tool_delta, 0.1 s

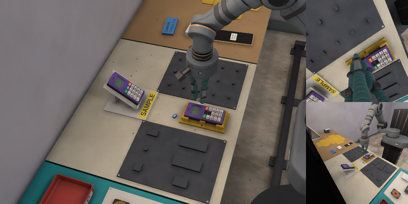R 96 990 859, 0 100 1, 98 0 -20, 19. Camera 1830, -5 76 65, 100 7 0

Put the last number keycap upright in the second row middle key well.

R482516497499499548497
